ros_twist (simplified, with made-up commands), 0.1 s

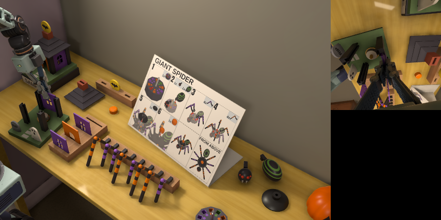R 445 152 112, 3 -29 -96, 100 9 0, 3. Base. Camera -306 -869 1131, 61 40 -68, 55 -84 0

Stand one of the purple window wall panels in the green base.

twist: {linear: {x: 0.001, y: 0.000, z: -0.033}, angular: {x: 0.00, y: 0.00, z: 0.00}}
gripper: {position: 0.000}
cmd_vel: {linear: {x: 0.000, y: 0.000}, angular: {z: 0.00}}
